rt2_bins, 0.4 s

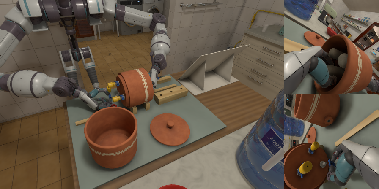R 686 92 63, -11 99 -12, 71 0 -71, 8, tips 24 37 133, 27 75 135, 9 56 79. L 703 250 86, -5 -93 -37, -99 0 14, 41, tips 21 -28 153, 30 -88 154, 6 -90 154. Base. Camera 1372 -52 656, -68 35 -64, 44 90 2

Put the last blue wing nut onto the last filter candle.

0 133 134 130 128 128 128 255 128 128 128 128 128 128 128 128 128 128 128 128 128 128 128 199 129 128 128 128 128 128 128 127 129 128 128 128
